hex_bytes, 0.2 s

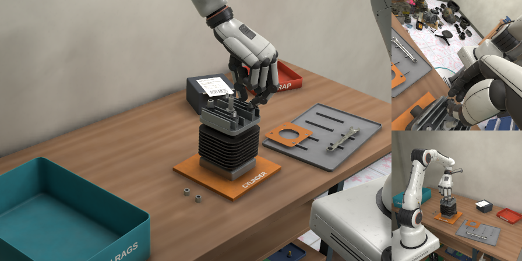R 148 687 1399, -1 100 1, 91 1 -41, 13, tips 21 49 177, 34 84 178, 9 84 178, -14 57 94, -31 56 84. Base. Camera 904, 1 49 87, 100 -2 0

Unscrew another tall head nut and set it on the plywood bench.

8117FB80D7EE802CE9E6E800800800800800800800800800800800800800800800800800800
